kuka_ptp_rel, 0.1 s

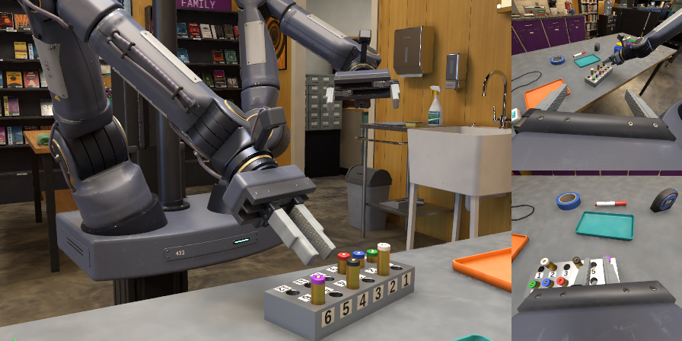R joints 3 36 21 113 49 -33 114, 585 -99 908, 79 12 -60, 14 -99 0, 22. L joints 39 -20 -1 131 60 68 59, 341 230 1072, 65 -66 -37, -73 -69 -5, 110. Torso joints 447. Camera 1023 -489 1094, -81 56 -15, 57 82 -1

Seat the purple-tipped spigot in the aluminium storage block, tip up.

R: PTP_REL {A1 0.73, A2 1.43, A3 -0.06, A4 -1.16, A5 -1.41, A6 0.16, A7 0.38}
